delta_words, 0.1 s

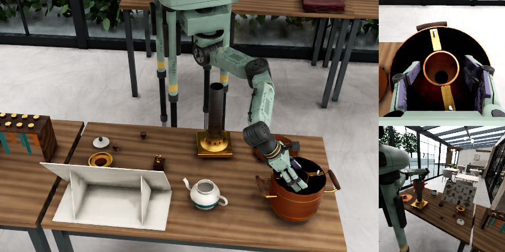R 379 1059 995, 67 74 -7, -10 0 -99, 86. Base. Camera 1243, 0 64 77, 100 0 0

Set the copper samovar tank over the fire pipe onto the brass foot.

R down 5 tipaway 0
